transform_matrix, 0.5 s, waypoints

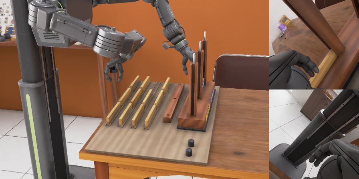R 274 -14 896, 0 0 -100, -100 -4 0, 30, tips 13 18 104, 20 60 105, 5 61 105, -8 34 55, -18 33 51. L 585 119 901, 2 0 -100, -96 29 -1, 30, tips 12 -18 104, 20 -60 105, 5 -61 105, -9 -35 54, -19 -34 49. Base. Camera 828 -1475 1479, -28 88 -38, 96 29 -3
right matrix: 0.036 -0.999 -0.004 0.274 -0.999 -0.036 0.003 -0.014 -0.003 0.004 -1.000 0.896; gripper: 0.030; thumb: 0.013 0.018 0.104; index: 0.020 0.060 0.105; middle: 0.005 0.061 0.105; ring: -0.008 0.034 0.055; little: -0.018 0.033 0.051
left matrix: -0.293 -0.956 0.016 0.585 -0.956 0.293 0.003 0.119 -0.007 -0.014 -1.000 0.901; gripper: 0.030; thumb: 0.012 -0.018 0.104; index: 0.020 -0.060 0.105; middle: 0.005 -0.061 0.105; ring: -0.009 -0.035 0.054; little: -0.019 -0.034 0.049
base: 0.000 0.000 0.000

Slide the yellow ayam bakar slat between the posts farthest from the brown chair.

right matrix: 0.028 -1.000 -0.005 0.354 -1.000 -0.028 -0.005 0.026 0.005 0.005 -1.000 0.836; ring: -0.009 0.034 0.056; little: -0.018 0.033 0.050
left matrix: -0.755 -0.656 0.013 0.505 -0.656 0.755 0.001 0.184 -0.011 -0.008 -1.000 0.912; index: 0.019 -0.060 0.105; ring: -0.009 -0.034 0.055; little: -0.018 -0.033 0.050
